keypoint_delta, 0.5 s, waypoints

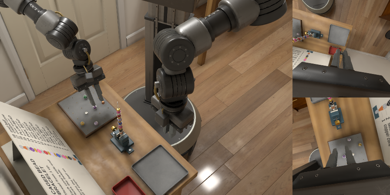R -187 948 754, 25 91 -33, -79 0 -61, 25. L 63 767 500, 0 100 0, 67 0 -74, 11. Base. Camera 1045, 0 78 63, 100 0 0

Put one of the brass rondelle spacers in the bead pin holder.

R574390403499500501499500501 L500500500494500507507500492 B500500500
